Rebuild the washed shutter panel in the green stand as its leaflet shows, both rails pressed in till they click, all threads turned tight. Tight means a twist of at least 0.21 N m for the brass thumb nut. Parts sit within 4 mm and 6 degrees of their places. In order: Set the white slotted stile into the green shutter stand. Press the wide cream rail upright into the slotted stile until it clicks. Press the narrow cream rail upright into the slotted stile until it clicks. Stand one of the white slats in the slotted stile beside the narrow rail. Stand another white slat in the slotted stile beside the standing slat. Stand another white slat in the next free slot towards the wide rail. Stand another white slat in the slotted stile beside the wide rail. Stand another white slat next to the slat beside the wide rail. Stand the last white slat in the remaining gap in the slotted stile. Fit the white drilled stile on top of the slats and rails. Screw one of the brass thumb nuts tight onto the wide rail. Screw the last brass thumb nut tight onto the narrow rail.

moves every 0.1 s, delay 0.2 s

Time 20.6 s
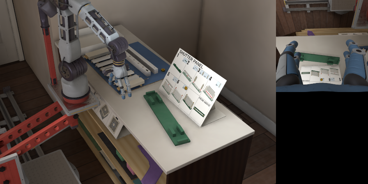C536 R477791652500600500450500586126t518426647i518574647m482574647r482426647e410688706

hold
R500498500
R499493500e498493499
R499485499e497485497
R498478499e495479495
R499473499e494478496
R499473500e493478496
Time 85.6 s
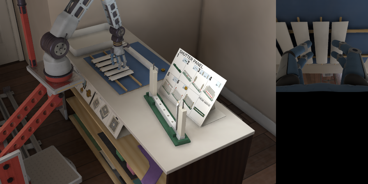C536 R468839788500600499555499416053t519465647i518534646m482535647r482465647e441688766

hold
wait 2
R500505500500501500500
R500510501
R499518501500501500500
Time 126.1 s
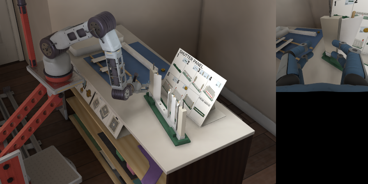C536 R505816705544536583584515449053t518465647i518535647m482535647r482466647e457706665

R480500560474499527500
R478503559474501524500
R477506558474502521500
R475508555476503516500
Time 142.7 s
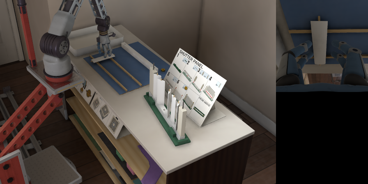C536 R441840829500600500554500416053t518466646i518534646m482534646r482465647e421693789

R499504502500501500500
R498509504500502500500
R498517505500502500500
R499521505500502500500
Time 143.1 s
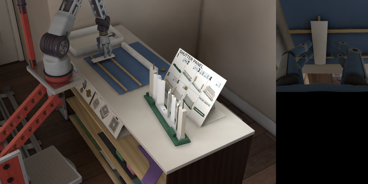C536 R441840829500600500554500416053t518466646i518534646m482534646r482465647e421694789

R499518503
R500511501
R500504500
hold
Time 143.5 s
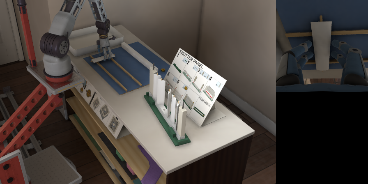C536 R441847831500600500552500414053t518466646i518534646m482534646r482465647e422700794

hold
hold
hold
hold
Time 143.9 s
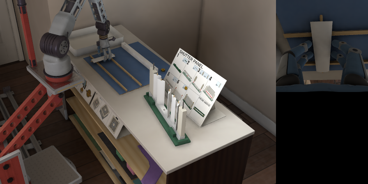C536 R441848831500600500552500414053t518466646i518534646m482534646r482465647e422700794

hold
Rt500501500i500499500m500498500r500502500
Rt500504500i500495500m500495500r500505500
hold
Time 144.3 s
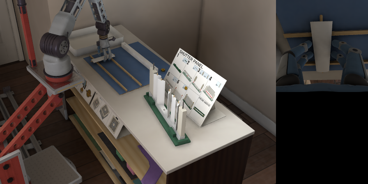C536 R441848831500600500552500414052t518466646i518534646m482534646r482465647e422700794

Rt500504500i500496500m500496500r500505500
Rt500501500
Rt500505499i500492498m500491498r500508498
Rt500506499i500490498m500489498r500510498
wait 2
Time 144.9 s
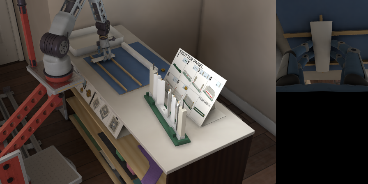C536 R441848831500600500552500414045t518469646i518530646m482530646r482469647e422700794

R500499500m500491498
R500497500
R501491499
R502485497501500499500
R506480490502500498500
R510479482503500497500
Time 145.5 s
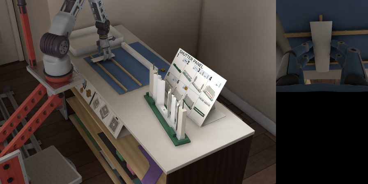C536 R441847831500600500552500414045t518469646i518530646m482530646r482469647e422699794

R516481472504501497500
R519484464504501496500
R523487456505501496500
R524488452506500495500
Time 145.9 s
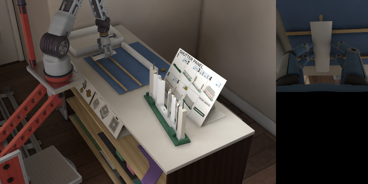C536 R445839824503600504551502414045t518469646i518530646m482530646r482469647e422691786

R526489450506501494500
R526489450506501493500
R526489451506501493500
R526489451506501493500
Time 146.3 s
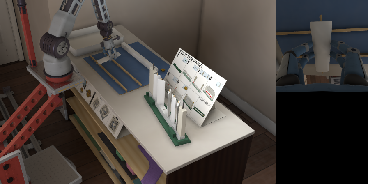C536 R454834806510599512551505414045t518469646i518530646m482530646r482469647e427683773

R527488451506501493500
R528489450506501493500
R528489451506500492500
R529490453505500492500
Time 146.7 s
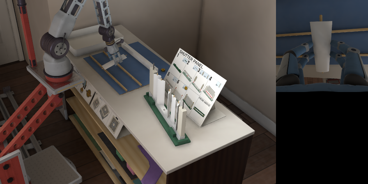C536 R465830786520596520550508414045t518469646i518530646m482530646r482469647e434678758

R532491455505500491500
R535492456506499491500
R534492455506498490500
R533491454506498488500
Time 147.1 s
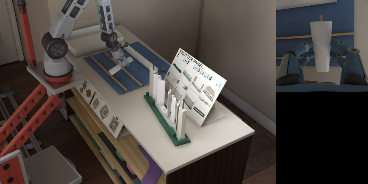C536 R477825767530591528551509415045t518469646i518530646m482530646r482469647e440676742

R529491453507498487500
R526491451508498486500
R521491450509498485500
R516491450509498483500
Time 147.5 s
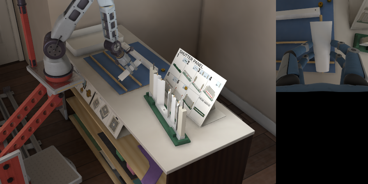C536 R491822749543583537555509417044t518469646i518530646m482530646r482469647e446677724

R510491449510500483500
R506492448510503483500
R505494449510506484500
R506496451509508484500
